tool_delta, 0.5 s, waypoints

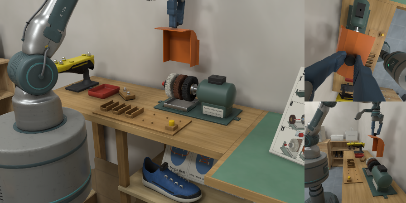R 82 211 1395, 0 100 0, -64 0 -77, 26. Base. Camera 569, -1 37 93, 100 3 0

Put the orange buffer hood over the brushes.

R535483523500501491474 B500500500
